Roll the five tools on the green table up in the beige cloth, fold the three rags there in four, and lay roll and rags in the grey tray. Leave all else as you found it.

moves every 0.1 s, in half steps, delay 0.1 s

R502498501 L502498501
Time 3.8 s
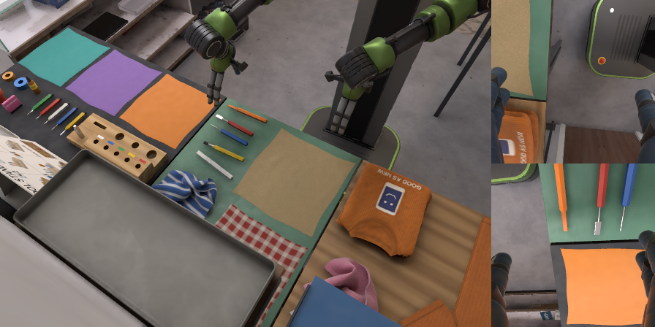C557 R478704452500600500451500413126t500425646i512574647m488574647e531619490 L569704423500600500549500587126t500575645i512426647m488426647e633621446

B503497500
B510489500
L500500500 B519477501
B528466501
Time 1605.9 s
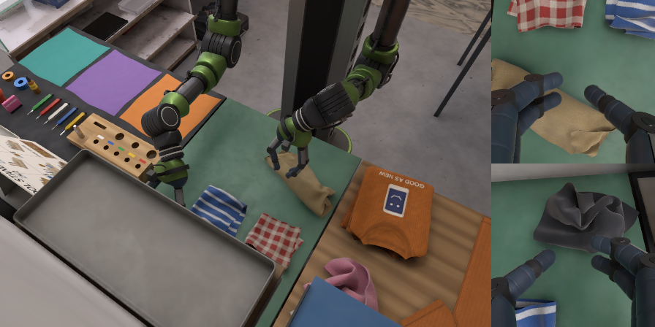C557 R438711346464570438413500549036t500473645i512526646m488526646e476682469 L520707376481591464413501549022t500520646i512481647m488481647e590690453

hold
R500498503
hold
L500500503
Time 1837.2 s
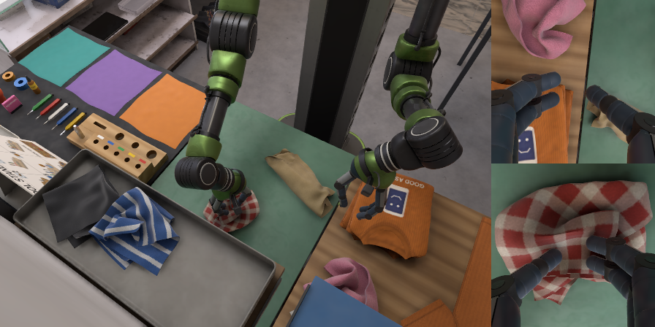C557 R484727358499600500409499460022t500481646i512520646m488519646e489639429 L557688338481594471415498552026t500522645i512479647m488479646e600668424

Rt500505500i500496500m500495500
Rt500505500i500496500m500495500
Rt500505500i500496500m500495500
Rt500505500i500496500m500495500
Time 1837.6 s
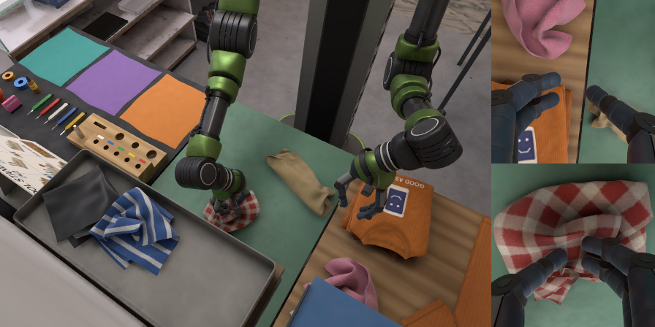C557 R484727358499600500409499460011t500487646i512516646m488514647e489639429 L557688338481594471415498552026t500522645i512479647m488479646e600668424

Rt500505500i500496500m500495500
Rt500506500i500496500m500495500
Rt500506500i500496500m500495500
Rt500506500i500496500m500495500
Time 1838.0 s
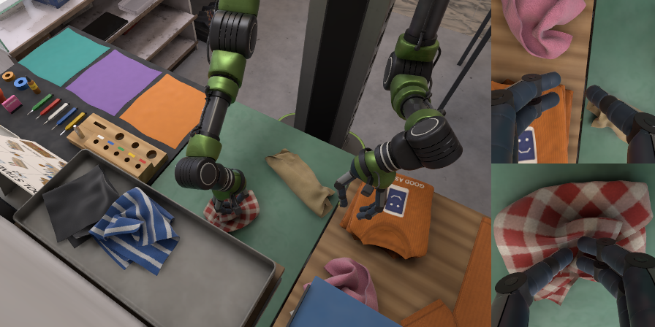C557 R484727358499600500409499460000t500493646i512512646m488509647e489639429 L557688338481594471415498552026t500522645i512479647m488479646e600668424

Rt500505500i500496500m500495500
Ri500496501m500494500
Ri500496500m500493499
Ri500495500m500494499
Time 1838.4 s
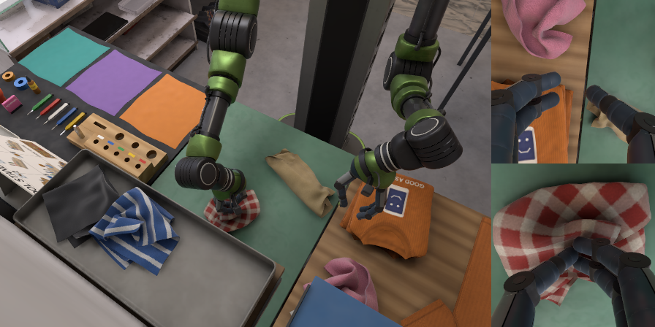C557 R484727358499600500409499460000t500497647i512508647m488506648e489639429 L557688338481594471415498552026t500522645i512479647m488479646e600668424

Ri500494500
Ri500494500
Rt500506497i500497498m500494497
Rt500512494i500493496m500489495
Rt500517491i500489494m500485493
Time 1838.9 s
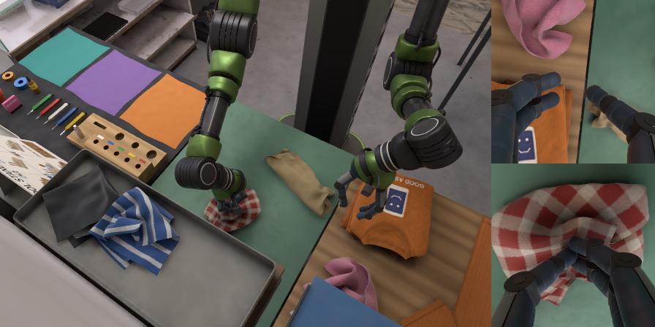C557 R484727358499600500409499460000t500497646i512504647m488503648e489639429 L557688338481594471415498552026t500522645i512479647m488479646e600668424

Rt500517491i500488494m500485493
Rt500516491
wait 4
R502498504
hold
hold
hold
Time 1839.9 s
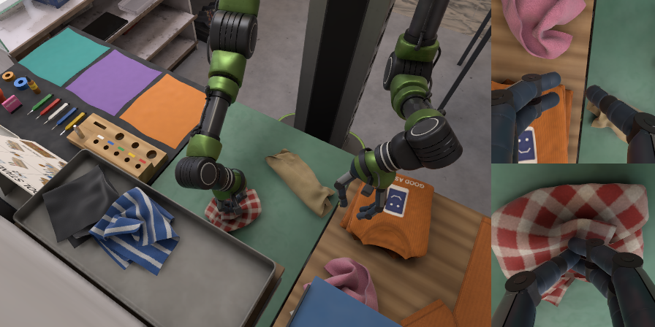C557 R484727358499600500409499460000t500499645i512504646m488502647e489639429 L557688338481594471415498552026t500522645i512479647m488479646e600668424

hold
hold
R502498504
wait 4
R502498504
hold
hold
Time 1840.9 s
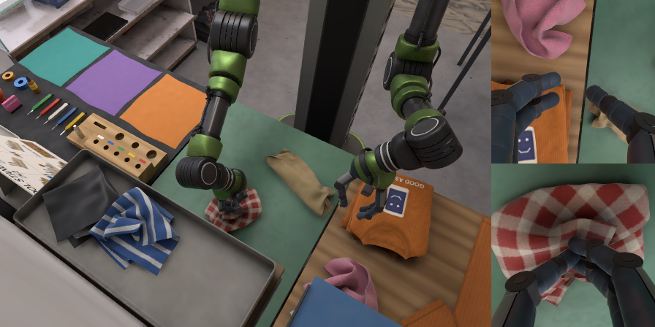C557 R484727358499600500409499460000t500499645i512504646m488502647e490640430 L557688338481594471415498552026t500522645i512479647m488479646e600668424

hold
R500490503
R499482504
R499476504
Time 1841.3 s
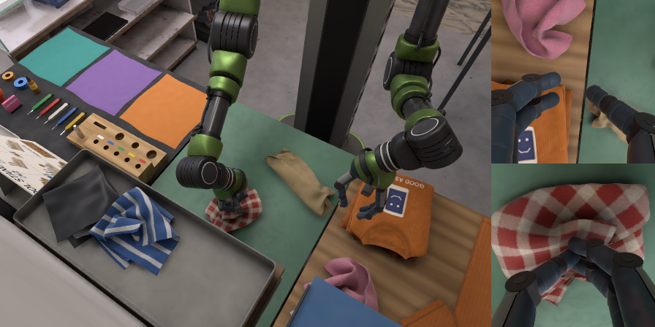C557 R484726358499600500408499460000t500499645i512504646m488502647e490641431 L557688338481594471415498552026t500522645i512479647m488479646e600668424

R499476504
R500484503m500486493
hold
R500496503
